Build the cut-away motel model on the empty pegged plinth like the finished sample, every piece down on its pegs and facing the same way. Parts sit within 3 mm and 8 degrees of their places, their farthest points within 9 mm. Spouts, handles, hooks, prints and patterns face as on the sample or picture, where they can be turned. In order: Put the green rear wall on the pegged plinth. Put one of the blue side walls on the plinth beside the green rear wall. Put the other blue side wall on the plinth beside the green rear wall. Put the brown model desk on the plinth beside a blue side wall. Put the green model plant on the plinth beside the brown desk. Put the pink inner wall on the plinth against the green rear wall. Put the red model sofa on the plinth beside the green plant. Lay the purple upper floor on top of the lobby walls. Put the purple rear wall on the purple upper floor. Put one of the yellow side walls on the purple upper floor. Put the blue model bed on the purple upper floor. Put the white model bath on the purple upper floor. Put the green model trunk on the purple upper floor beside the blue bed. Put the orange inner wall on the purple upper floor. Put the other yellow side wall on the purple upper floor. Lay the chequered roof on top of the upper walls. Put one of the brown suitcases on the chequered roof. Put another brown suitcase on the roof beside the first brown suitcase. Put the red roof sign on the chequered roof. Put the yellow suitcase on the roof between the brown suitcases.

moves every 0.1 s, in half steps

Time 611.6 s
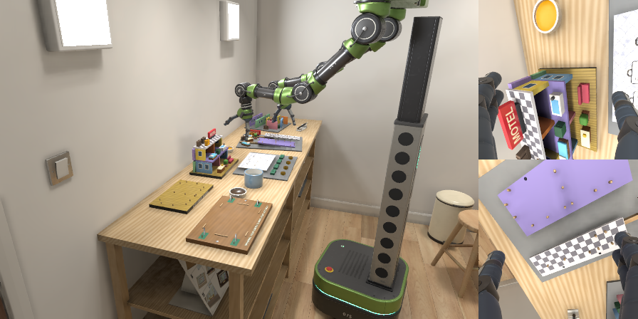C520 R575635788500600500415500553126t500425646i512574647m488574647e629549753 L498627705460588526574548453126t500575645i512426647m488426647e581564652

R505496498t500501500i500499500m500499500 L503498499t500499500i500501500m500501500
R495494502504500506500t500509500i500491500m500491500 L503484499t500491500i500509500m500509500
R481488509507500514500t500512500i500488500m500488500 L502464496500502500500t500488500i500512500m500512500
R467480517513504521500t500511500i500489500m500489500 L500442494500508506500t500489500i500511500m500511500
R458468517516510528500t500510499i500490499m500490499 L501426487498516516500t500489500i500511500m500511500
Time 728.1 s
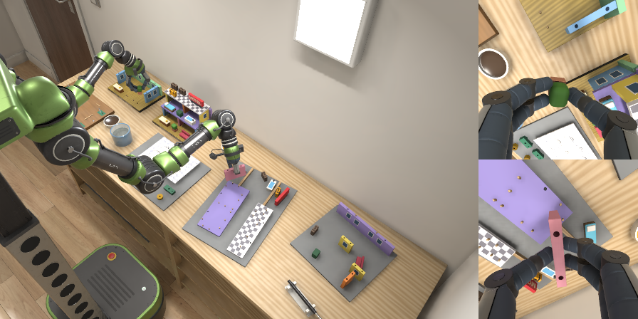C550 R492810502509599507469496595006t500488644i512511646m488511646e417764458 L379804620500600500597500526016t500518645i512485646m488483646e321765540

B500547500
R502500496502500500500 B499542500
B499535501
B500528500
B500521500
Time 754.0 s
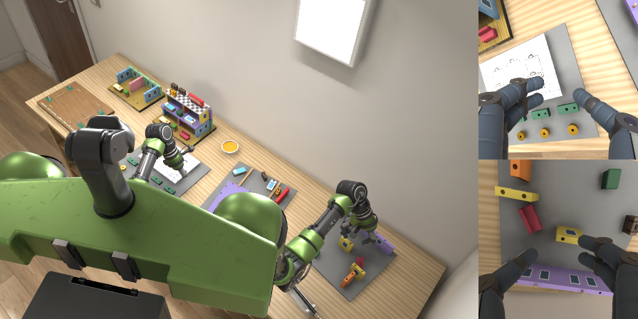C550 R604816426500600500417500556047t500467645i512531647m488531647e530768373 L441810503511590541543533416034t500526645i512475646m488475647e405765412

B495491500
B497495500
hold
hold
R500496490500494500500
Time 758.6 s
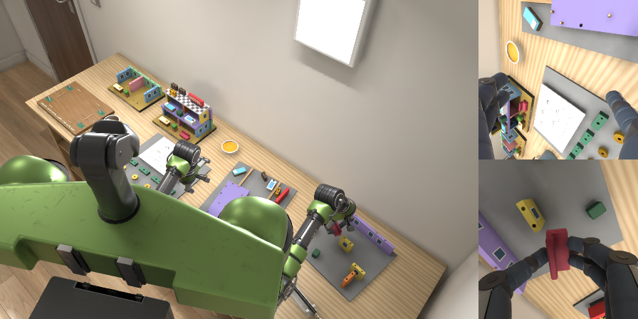C550 R586816438500600500406500467018t500483643i512518646m488518646e519773363 L459811491522581555457558431117t500567645i512433646m488433646e413769398

R440498550500454500500 L524500482506540522500
R442498548500456500500 L524500482506542522500
R444498544500458500500 L526498482504542522500
R452498536500466500500 L526498482504542522500
R460498528502472502500 L526498482502540522500
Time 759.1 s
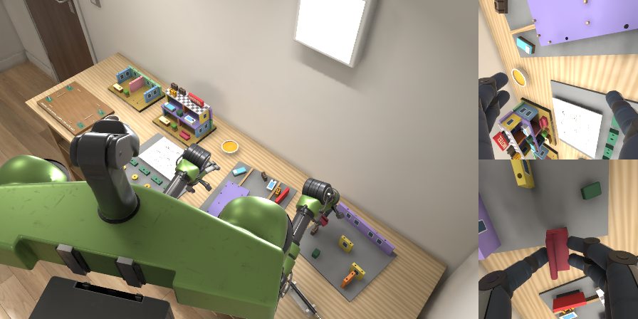C550 R574816448500600499420500441018t500483643i512518646m488518646e517774364 L465811488525583550429551451117t500567645i512433646m488433646e416769397

R474498518502482500500 L524498482500540524500
L524498484500540524500
R494498502500496500500 L522496484498540524500
L524498484496540524500
L522498484494540524500
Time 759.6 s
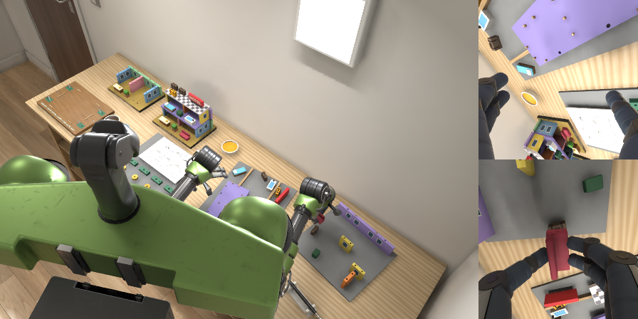C550 R572816450500600500424500435018t500483643i512518646m488518646e516774364 L470811485523588542410536474117t500567645i512433646m488433646e420768397

L522498484492540524500
L522498484492540524500
L522496486490540524500
L520498486488538524500
L520496486486538524500
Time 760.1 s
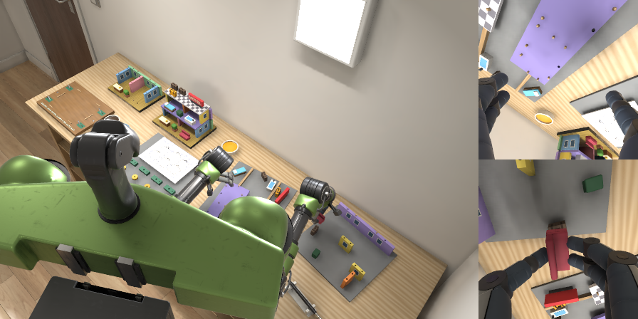C550 R572816450500600500424500436018t500483643i512518646m488518646e516774364 L475811481517594529402518500117t500567645i512433646m488433646e425765400

L520498486484536524500
L520500486482536524500
L520504488482536522500
L520510486484538520500
L520520484486542516500
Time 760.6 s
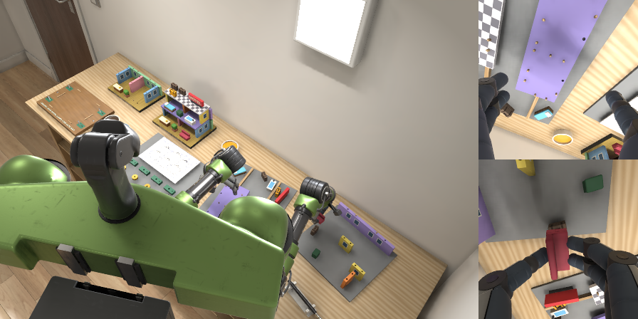C550 R572816450500600500423500436018t500483643i512518646m488518646e516774364 L479812479507599513403503526117t500567645i512433646m488433646e432761404

L520534482490544514500
L520554484494542508500
L518576486496536506500
L510584490498524502500
L504578492500514500500
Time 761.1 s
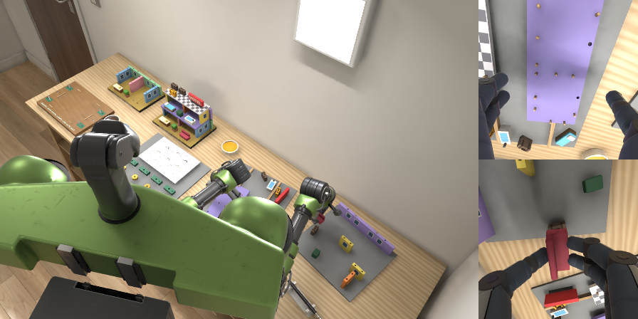C550 R572816450500600500423500436018t500483643i512518646m488518646e516774364 L483826476503600507413499550117t500567645i512433646m488433646e434760403

L500554496
L500528498
L498508498500500500500
L498500498
hold
hold
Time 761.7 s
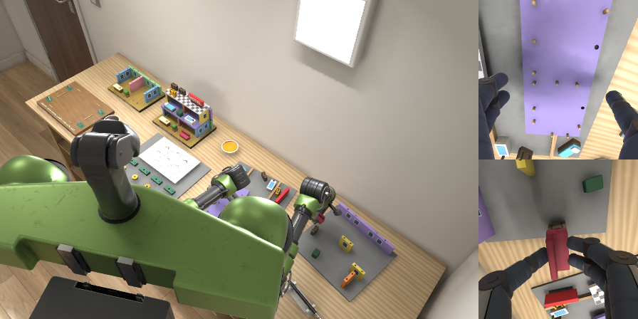C550 R572816450500600500423500436018t500483643i512518646m488518646e516774364 L483831475504600507414499551117t500567645i512433646m488433646e435759403

L498512498
L498526498
L496544498
L496550498
Rt500525488m500477490 L496544498
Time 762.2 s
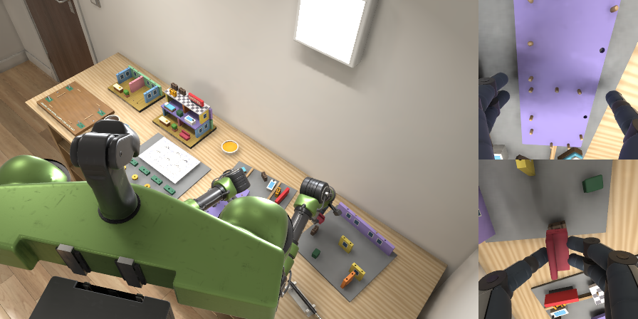C550 R572816450500600500423500436018t500483643i512518646m488518646e516774364 L483837475504600507414499551117t500567645i512433646m488433646e436758404

L498530498
L498514500500500498500
L498506498
hold
hold
